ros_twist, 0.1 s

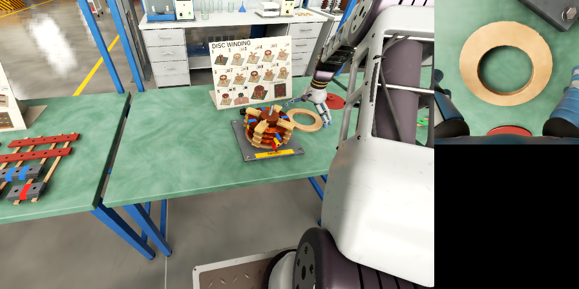R 880 -336 873, -1 0 -100, 87 50 0, 126, tips 18 -100 127, 18 103 129, -18 102 129, -18 -102 128. Base. Camera 294 176 1374, 68 -12 -72, -17 -99 0

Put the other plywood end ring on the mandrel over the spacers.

twist: {linear: {x: -0.002, y: -0.001, z: -0.046}, angular: {x: 0.00, y: 0.00, z: 0.00}}
gripper: {position: 0.126}
thumb: {thumb_x: 0.000, thumb_y: 0.000, thumb_z: 0.000}
index: {index_x: 0.000, index_y: 0.000, index_z: 0.000}
middle: {middle_x: 0.000, middle_y: 0.000, middle_z: 0.000}
ring: {ring_x: 0.000, ring_y: 0.000, ring_z: 0.000}
cmd_vel: {linear: {x: 0.000, y: 0.000}, angular: {z: 0.00}}
